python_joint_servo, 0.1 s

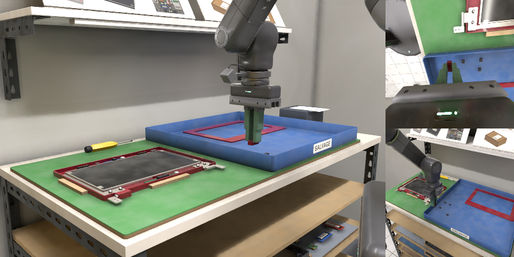R joints 32 41 97 0 42 -101, 409 -291 876, 0 0 -100, 94 -35 0, 11. Torso joints 462. Base. Camera 179 532 1064, 42 -89 -20, -91 -42 0
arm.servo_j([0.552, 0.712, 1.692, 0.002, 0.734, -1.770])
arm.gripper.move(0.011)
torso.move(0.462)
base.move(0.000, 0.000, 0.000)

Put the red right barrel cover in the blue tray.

arm.servo_j([0.573, 0.755, 1.721, -0.004, 0.662, -1.786])
arm.gripper.move(0.000)
